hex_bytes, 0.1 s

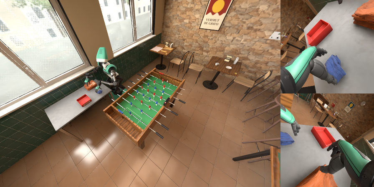R -1159 1282 1446, -3 98 -21, -14 -21 -97, 41, tips 15 8 125, 15 85 126, 6 44 75, -10 40 66, -21 39 59. L -956 1371 1364, -1 100 0, 76 0 65, 96, tips 15 12 123, 21 -104 125, 4 -106 125, -12 -107 122, -28 -103 103. Base. Camera 1436, -4 74 67, 100 6 0

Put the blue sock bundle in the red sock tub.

8008008008008008009198008008008008008008008008008008008008008008007EC8038408008017C0000800800800800800800800800800800800800800800800800800800
